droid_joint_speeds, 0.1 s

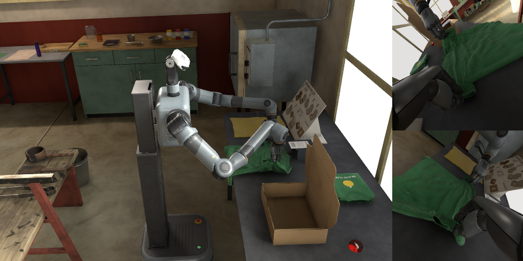R joints 39 35 -28 98 67 -90 -33, 577 -126 98, -4 -18 -98, 21 96 -19, 0, tips 16 41 124, 24 56 125, 6 55 126, -13 47 121. L joints 45 43 -36 73 92 -75 -65, 627 191 28, 1 -3 -100, -7 100 -3, 0, tips 16 -38 124, 24 -52 125, 6 -55 123, -13 -48 121. Torso joints 633. Base. Camera 169 -1769 1210, 0 88 -48, 100 -2 -4

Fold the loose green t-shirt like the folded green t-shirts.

[0.26, -0.19, -0.19, -0.23, -0.07, -0.09, 0.16, 1.00, 0.000, 0.000, 0.000, 0.000, 0.000, 0.000, 0.000, 0.000, 0.000, 0.000, 0.000, 0.000, 0.00, 0.00, 0.00, -0.01, 0.00, 0.00, -0.01, 1.00, 0.000, 0.000, 0.000, 0.000, 0.000, 0.000, 0.000, 0.000, 0.000, 0.000, 0.000, 0.000, 0.000, 0.000, 0.000, 0.00]
